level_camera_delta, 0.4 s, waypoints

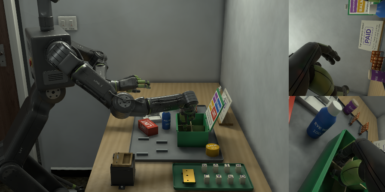R 181 738 1507, 8 100 6, -1 -6 100, 0, tips 16 40 124, 24 53 126, 7 52 125, -10 43 56, -22 41 51. L -17 613 1728, 70 39 60, -70 54 47, 58, tips 15 -10 124, 24 -83 125, 6 -83 125, -10 -40 66, -21 -39 60. Base. Camera 778, -1 35 94, 100 2 0

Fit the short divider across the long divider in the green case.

R500501500500501502503t500496500i500504500m500504500r500500500l501499501 L500500500t500501500i500500500m500500500r500500500l500500499 B500500500
